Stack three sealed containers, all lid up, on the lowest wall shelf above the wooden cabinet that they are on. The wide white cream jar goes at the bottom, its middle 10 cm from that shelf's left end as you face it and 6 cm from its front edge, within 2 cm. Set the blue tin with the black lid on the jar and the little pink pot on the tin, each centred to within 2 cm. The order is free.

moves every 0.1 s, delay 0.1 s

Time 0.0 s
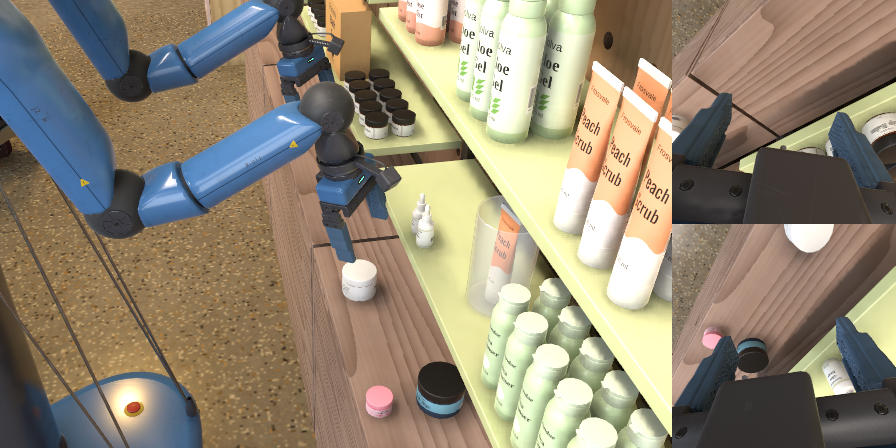C536 R512669471525597505551483584094e425642454 L491669577526596497558487580094e403642561

hold
R500502496502506499500 L500502494502506499500
R501505490505516497500 L500505484505514497500
R501509484508524496500 L501507474509522495500
R501510480511530495500 L501508468511528493500
R501512479513534495500 L501510464512532493500
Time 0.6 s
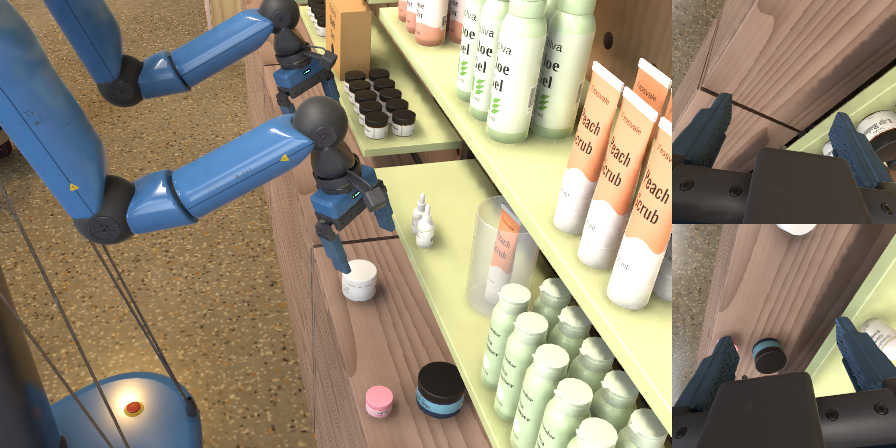C536 R513673465532594507575470560094e419644451 L492672567532595499579474556094e398644557

R503513479514534495500 L501511464513532493500
R504515480515533494500 L502512465514532492500
R505517482516533494500 L503514467514532492500
R506517484516533495500 L502515468515531493500
R506517483516533495500 L501516468515531493500
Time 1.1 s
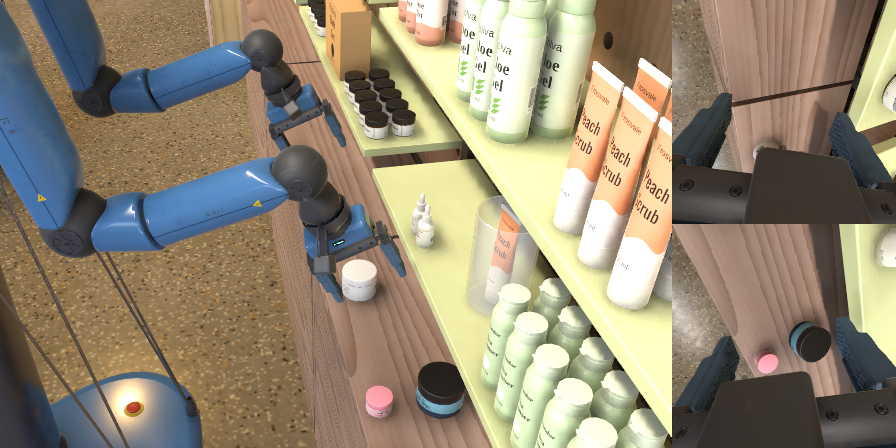C536 R515680455545589509589455499094e411646448 L493679550544590501590456497094e390646553

R506517482517533494500 L502517467515531493500
R505517482517533494500 L501517467515531492500
R506517482518532494500 L501516467515531492500
R506517483519530494500 L501516467516530492500
R506517483521530493500 L502516467516530491500
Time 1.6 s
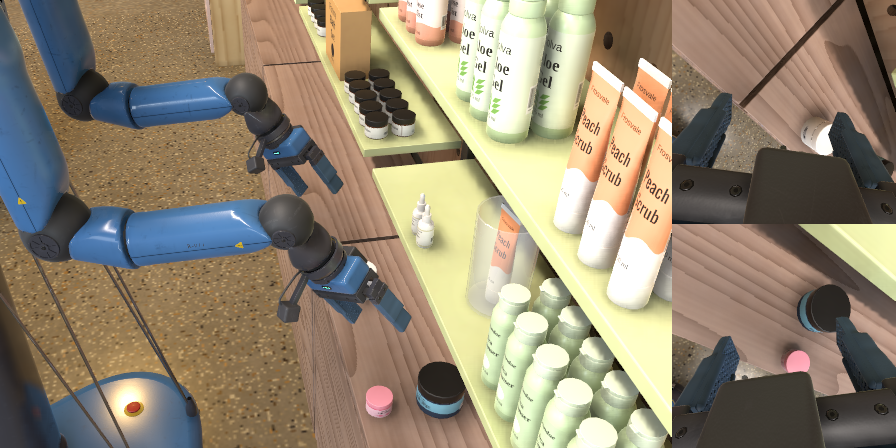C536 R519691444560580505558461428094e404647447 L494689529557582496557457430094e383647551

R505517483521530493500 L502515468516530490500
R505517482521529493500 L501515468517529490500
R505516483521528493500 L501516468517529490500
R504514485518525494500 L501516467517529490500
R503511488514521495500 L501515468516528490500
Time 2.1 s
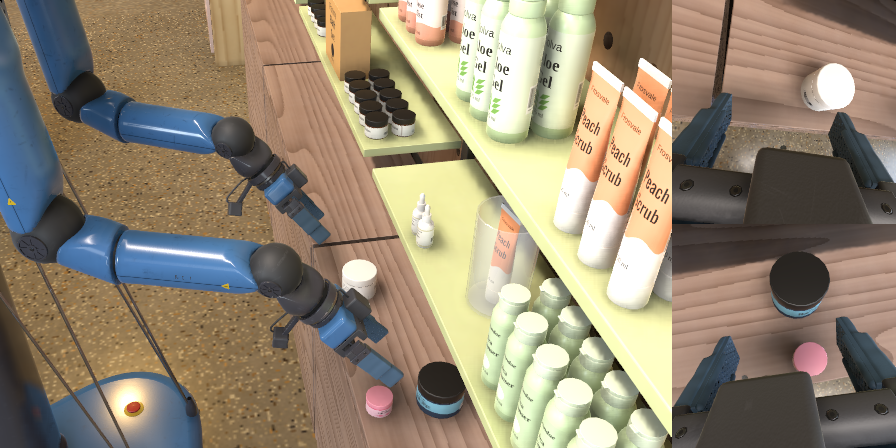C536 R521700436570571499510489401094e402647447 L494697513567574487507477403094e381647550

R502507492509513496500 L500513472514524491500
R501502497504505498500 L500510478511519493500
R500500499 L500506486507513495500
hold
hold
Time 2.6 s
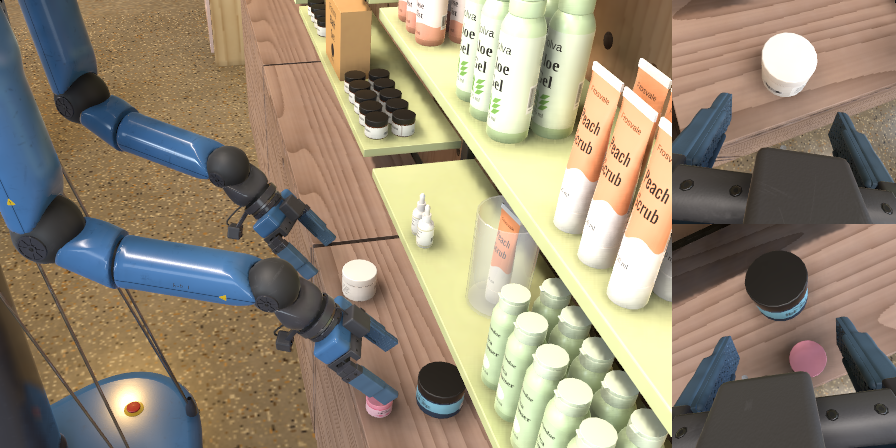C536 R522702433573568496494501400094e401647446 L495703501570568478470500405094e383647548

hold
hold
L511506496
L522512493
L526513492
L526513492
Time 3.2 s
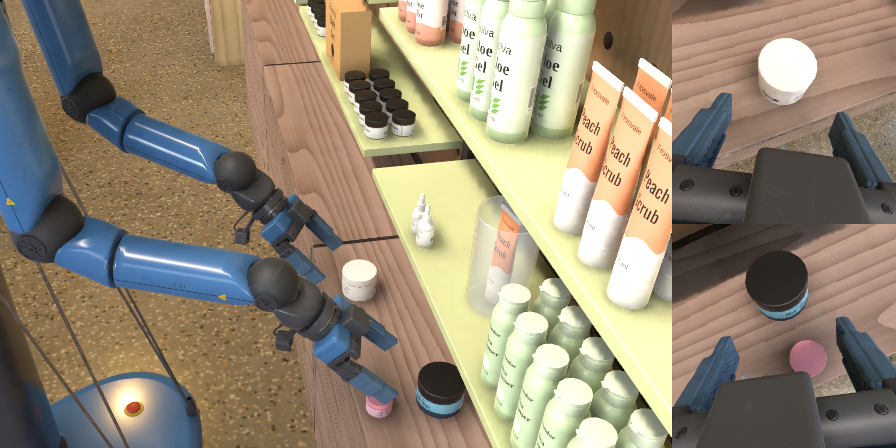C536 R522702433573568496494500400094e401647446 L501706499570568478470500405094e392645544

L524512493
L522511494
L519509494
L516507494
L509504497
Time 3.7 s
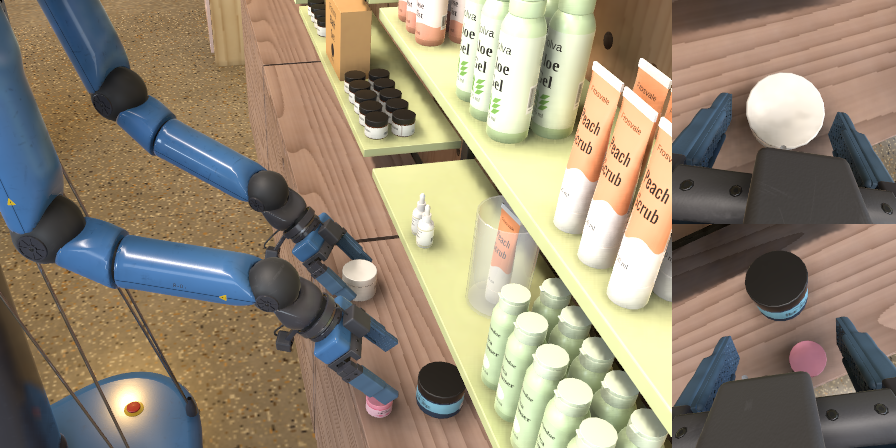C536 R522702433573568496494500400094e401647446 L514713495570568478470500405094e407639537

hold
hold
hold
hold
L500500500500500500460
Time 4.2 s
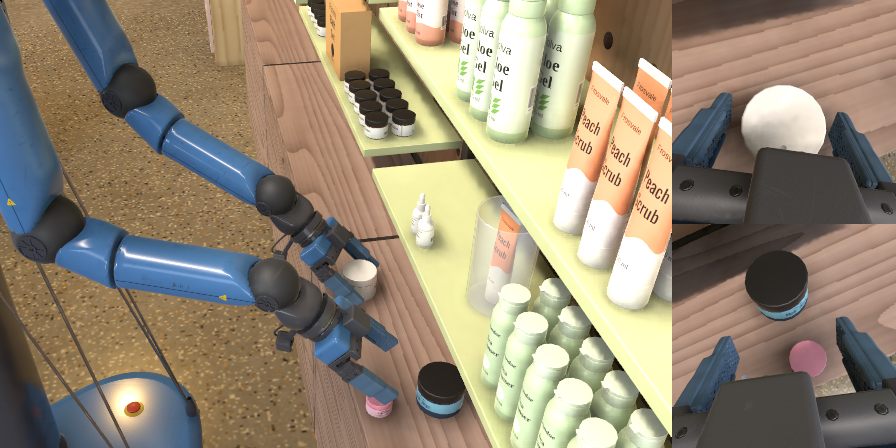C536 R522702433573568496494500400094e401647446 L515714494570568478470500405094e408639537

L500500500500500500460
L500499500500500500460
hold
L500500500500500500460
L500500500500500500460
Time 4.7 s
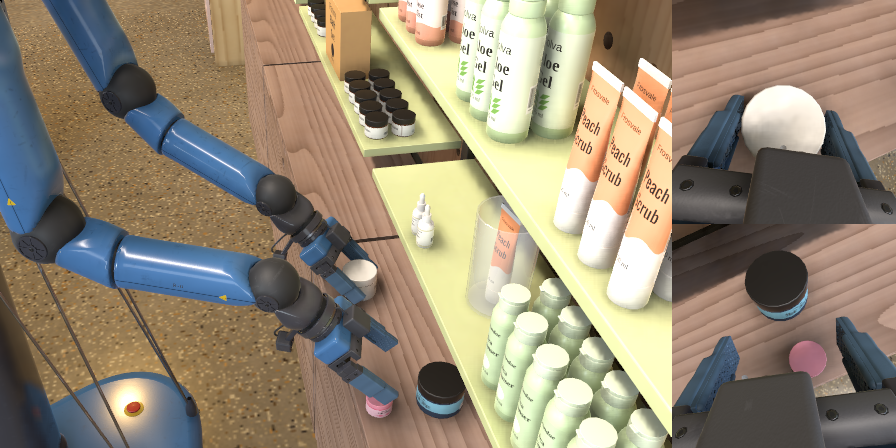C536 R522702433573568496494500400094e402647446 L515713494570568478470500405065e408639537

L499499500500500500490
L496494501500500500490
L493487503500500500490
L490477507
L489467510500499500500
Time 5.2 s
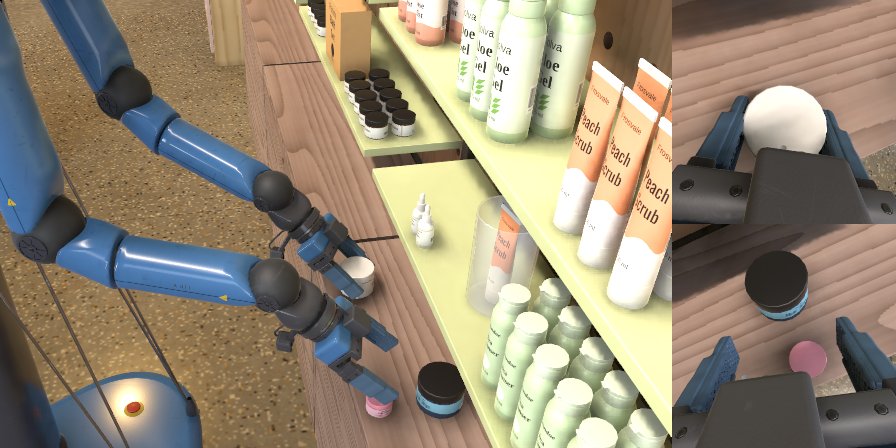C536 R522702433573568496494500400094e402647446 L513710495570568478470500405065e402642540

L492458513500498500500
L496453514500497500500
L499451514500497500500
L499449515500497499500
L499449515501497499500
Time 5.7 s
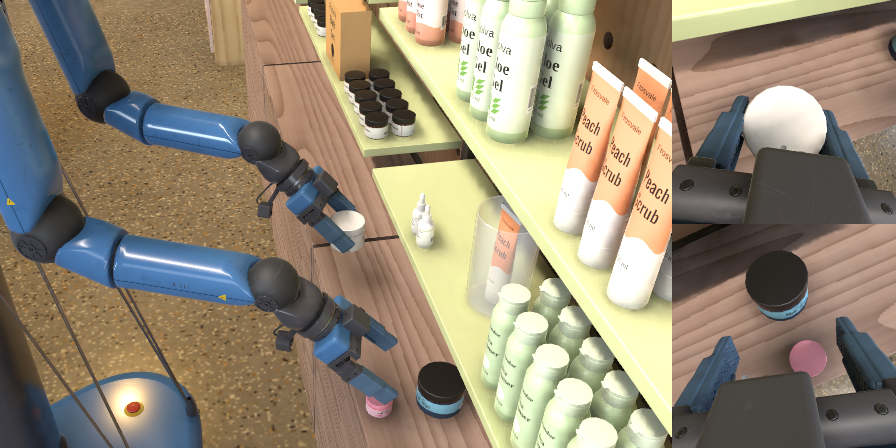C536 R522702433573568496494500400094e401647446 L509688502570568480473499404065e394644544

L502451514501496500500
L515456512500496500500
L530465508500496500500
L541482503500496500500
L546496499500496500500
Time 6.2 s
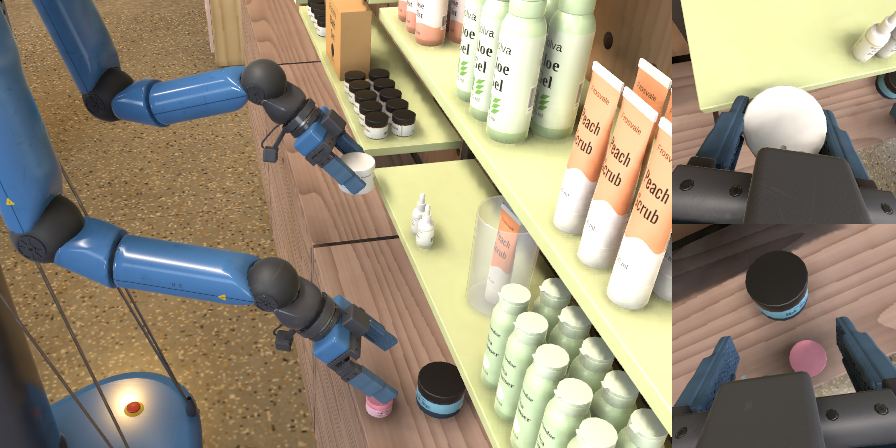C536 R522702433573568496494500400094e401647446 L518662509572568486481500402065e405641542

L540501497500497500500
L529501498500498500500
L514500499
L503499500
hold
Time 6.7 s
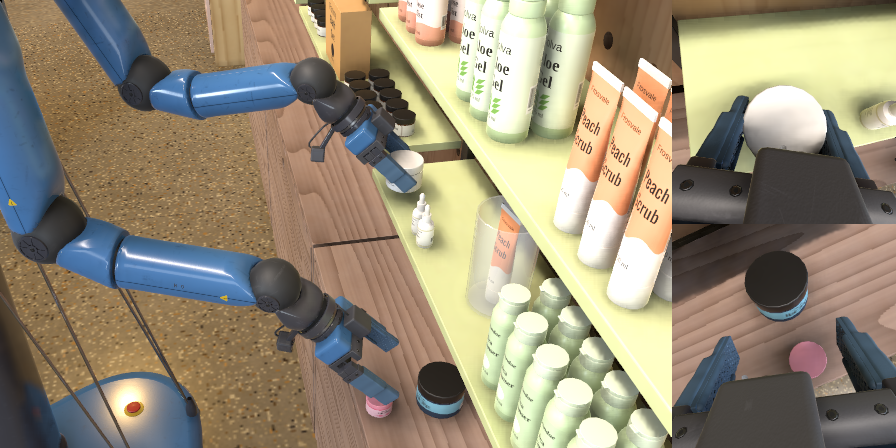C536 R522703433573568496494500400094e402647446 L534663508572569489484500401065e416635539

hold
R512507500 L508501499
R524514500 L516502498
R529516500 L517504498
R529516500 L514506498
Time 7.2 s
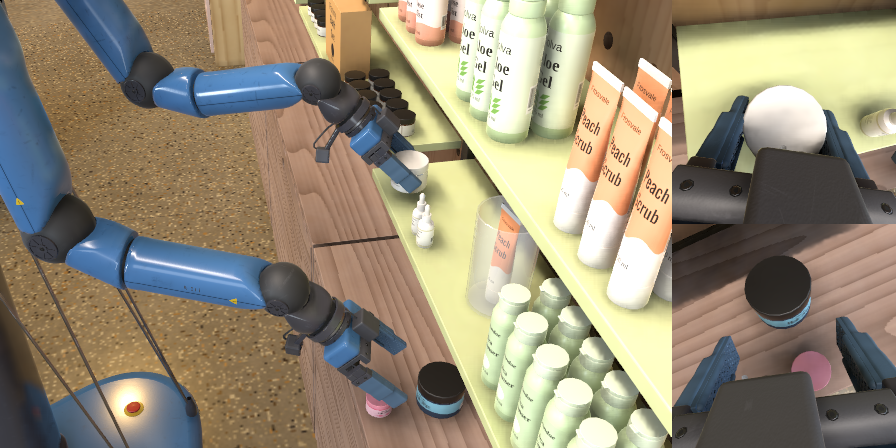C536 R527705433573568496494500400094e408646446 L537663508572568489484500401065e419633538

R526514499 L509507499
R523511499 L504506499
R521509499 L500506500
R518507499 L500505500
R510504500 L500504500
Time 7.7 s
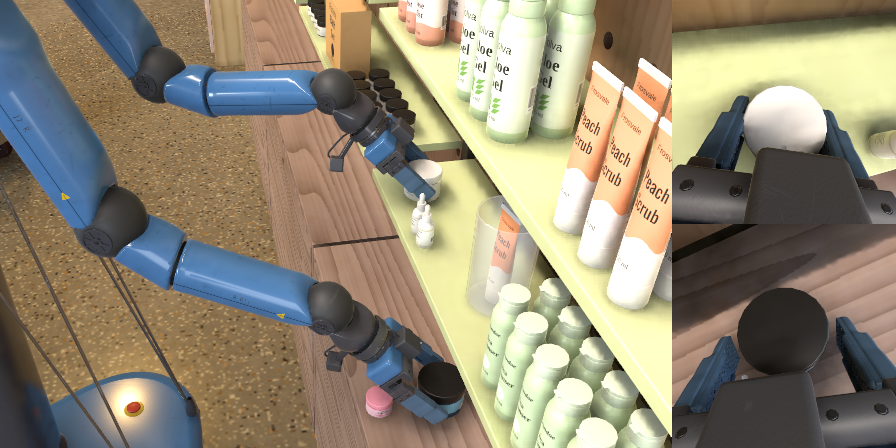C536 R543714432573568496494500400094e429640443 L541668507572568489484500401065e423631538

hold
hold
hold
R499500500500500500460 L499501500500500500515
R500500500500500500460
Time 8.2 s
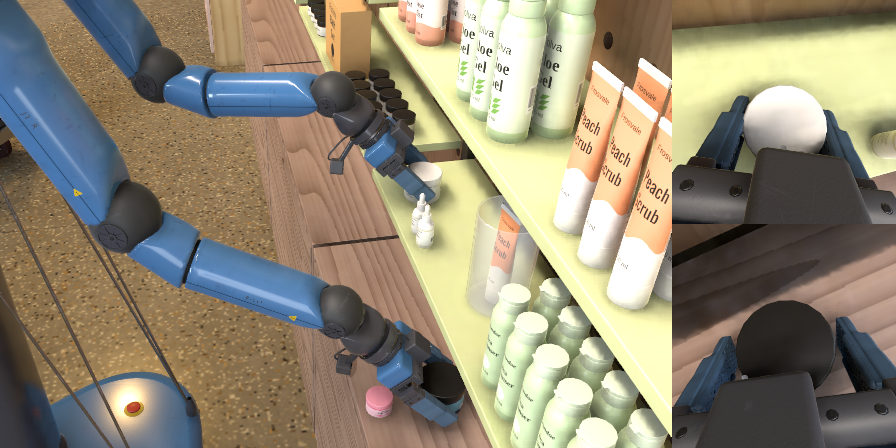C536 R545714432573568496494500400094e430640443 L542668507572568488485500401065e423631538

R500500500500500501460
R500499500500500500460
R500499500500500500490
R500499500500500500490
R498494500500500500490 L493497502500500500514
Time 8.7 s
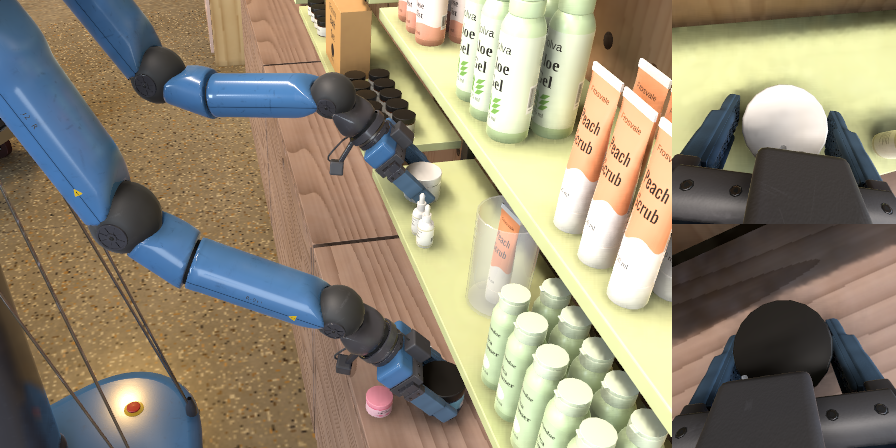C536 R545714432573569496494500400076e430640443 L542669507572568488485500401080e423631538

R495485500 L481495504
R489478501 L468494507
R481475504 L458492510
R471476508 L452491513
R461479513 L450491514
